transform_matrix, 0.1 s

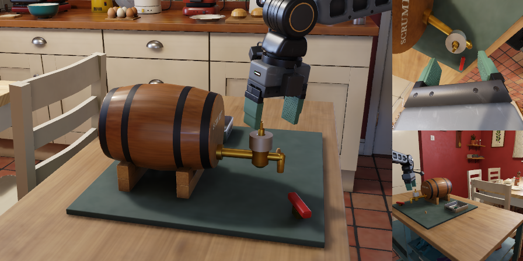R 529 268 164, 11 -2 -99, -78 -62 -8, 78. Camera 531 1060 438, 16 -92 -36, -99 -17 -1
matrix: 0.617 -0.779 0.112 0.529 -0.782 -0.623 -0.020 0.268 0.085 -0.075 -0.993 0.164; gripper: 0.078

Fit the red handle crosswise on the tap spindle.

matrix: 0.774 -0.594 0.219 0.512 -0.605 -0.796 -0.022 0.287 0.188 -0.116 -0.975 0.162; gripper: 0.092
